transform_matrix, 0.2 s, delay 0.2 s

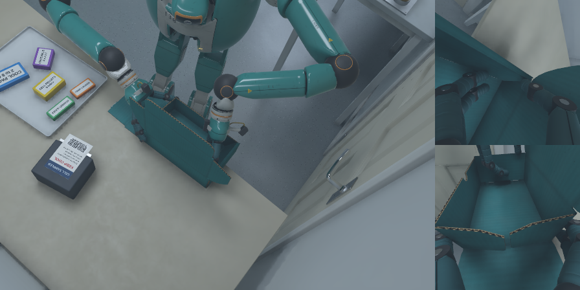R 445 58 883, 29 82 -49, 94 -33 1, 126, tips 0 -86 138, 12 84 139, -12 82 140. L 527 247 920, 57 15 -80, 77 22 59, 48, tips 0 28 144, 12 -37 147, -12 -37 146. Base. Camera 992 248 1963, -45 0 -89, -34 93 17
right matrix: 0.158 0.944 0.289 0.445 0.467 -0.329 0.820 0.058 0.870 0.006 -0.493 0.883; gripper: 0.126; thumb: 0.000 -0.086 0.138; index: 0.012 0.084 0.139; middle: -0.012 0.082 0.140
left matrix: -0.270 0.773 0.574 0.527 0.963 0.223 0.153 0.247 -0.009 0.594 -0.804 0.920; gripper: 0.048; thumb: 0.000 0.028 0.144; index: 0.012 -0.037 0.147; middle: -0.012 -0.037 0.146
base: 0.000 0.000 0.000

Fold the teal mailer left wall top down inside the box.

right matrix: 0.161 0.944 0.289 0.445 0.472 -0.331 0.817 0.058 0.867 0.005 -0.498 0.878; thumb: 0.000 -0.069 0.145; index: 0.012 0.072 0.145; middle: -0.012 0.064 0.147
left matrix: -0.137 0.791 0.597 0.531 0.991 0.116 0.073 0.253 -0.012 0.601 -0.799 0.920; gripper: 0.058; thumb: 0.000 0.038 0.146; middle: -0.012 -0.036 0.146
